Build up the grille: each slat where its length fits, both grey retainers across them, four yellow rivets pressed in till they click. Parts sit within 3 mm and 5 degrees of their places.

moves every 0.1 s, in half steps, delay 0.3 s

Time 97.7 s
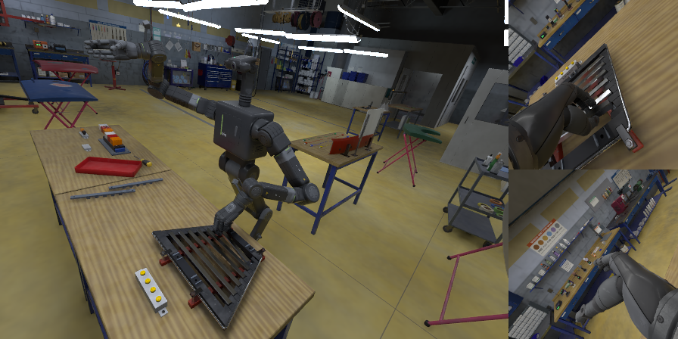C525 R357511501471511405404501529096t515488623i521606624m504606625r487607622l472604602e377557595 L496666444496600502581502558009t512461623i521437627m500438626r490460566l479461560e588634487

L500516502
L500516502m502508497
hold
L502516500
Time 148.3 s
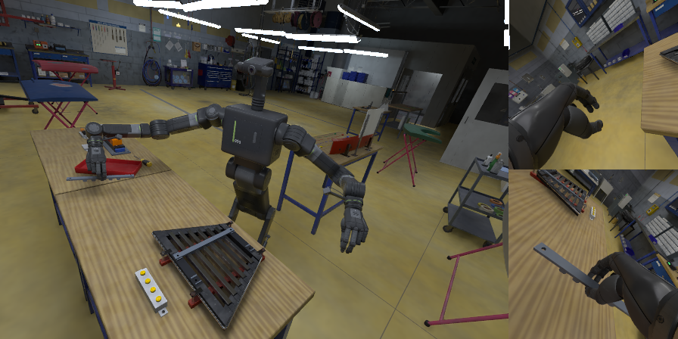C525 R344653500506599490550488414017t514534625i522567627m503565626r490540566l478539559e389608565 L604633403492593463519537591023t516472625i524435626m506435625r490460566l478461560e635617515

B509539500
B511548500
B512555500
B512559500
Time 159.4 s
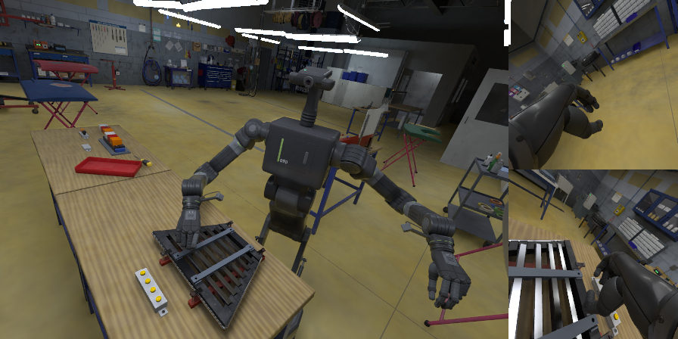C525 R473654399506594467512467406018t517523606i517568608m506544575r490540566l478539559e465638511 L658633360492593463519537591023t516472625i524435626m506435625r490460566l478461560e689617472

R415514474520538500500i500501500m500500501
R415516474526534497500i500500501
R415522474528532495500
R419528476527528493500
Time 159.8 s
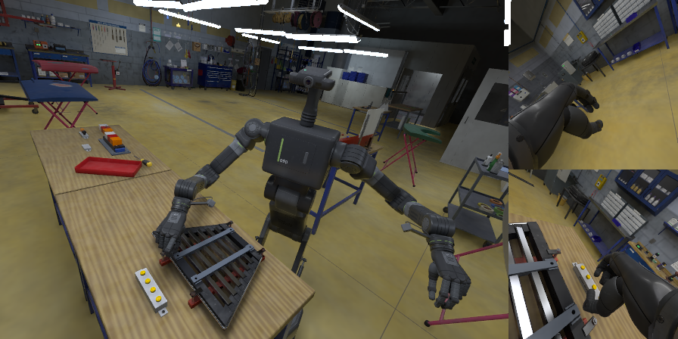C525 R457656394497597474485474405016t517525606i517568607m506544574r490540566l478539559e467638506 L658633360492593463519537591023t516472625i524435626m506435625r490460566l478461560e689617472

R432538481523522494500
R448544485520514494500
R471544493512508497500
R488534497
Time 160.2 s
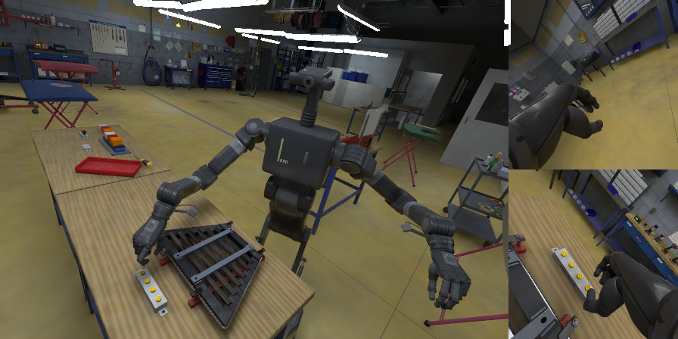C525 R441661390498600493465493407015t517526606i517568608m506543575r490540566l478539559e466633492 L658634360492593463519537591023t516472625i524435626m506435625r490460566l478461560e689617472

R496520502
R498508502
hold
hold
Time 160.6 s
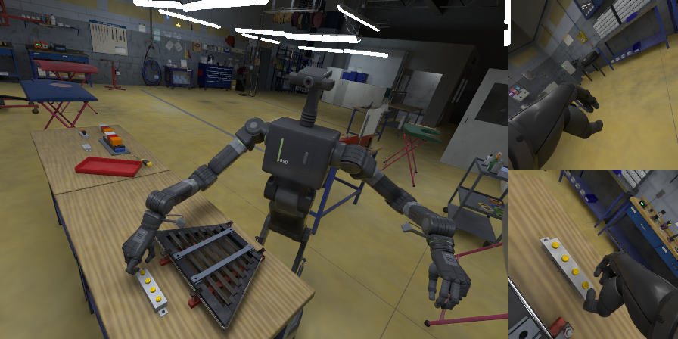C525 R436669389500600501460501408015t517526606i517568608m506543575r490540566l478539559e466630486 L658634360492593464519537591023t516472625i524435626m506435625r490460566l478461560e689617472

R498512498
R498526496498500498500
R500532498
R498528500
R498522502
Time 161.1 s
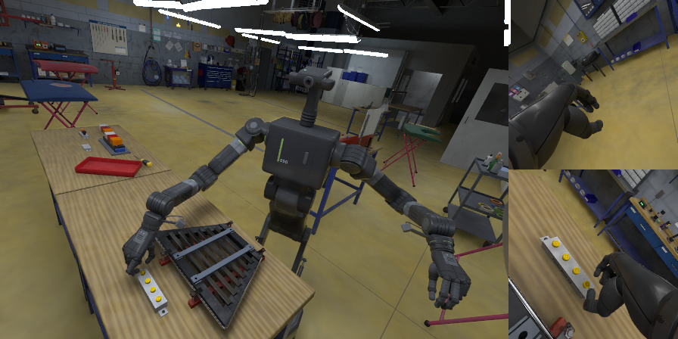C525 R436670389500600500460500408015t517526606i517568608m506543575r490540566l478539559e467630486 L658634360492593464519537591023t516472625i524435626m506435625r490460566l478461560e689617472

R498516502
R498510500
R498504500
hold
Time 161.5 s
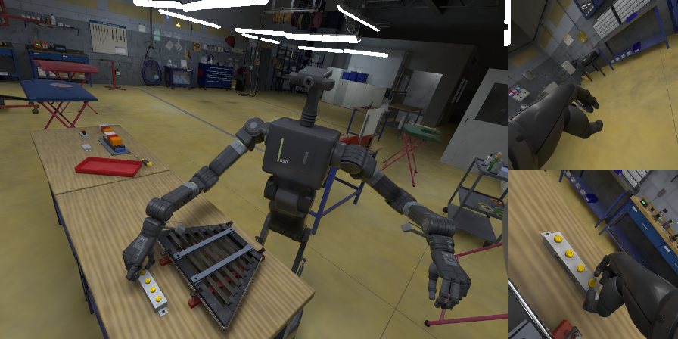C525 R436676388501600500460500408015t517526606i517568608m506543575r490540566l478539559e468631485 L658634360492593464519537591023t516472625i524435626m506435625r490460566l478461560e689617472

hold
Rt500505500i500495500
hold
Rt501504500
Rt501502500i501495500
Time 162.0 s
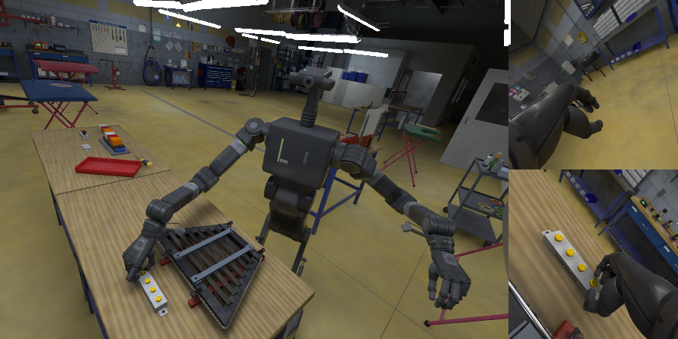C525 R436677388500600499460499408015t517526606i517567607m506543575r490540566l478539559e468631485 L658634360492593463519537591023t516472625i524435626m506435625r490460566l478461560e689617472

hold
Rt500502500i500496500
Rt500499500i499500500
Rt500501499i500498499m500500499
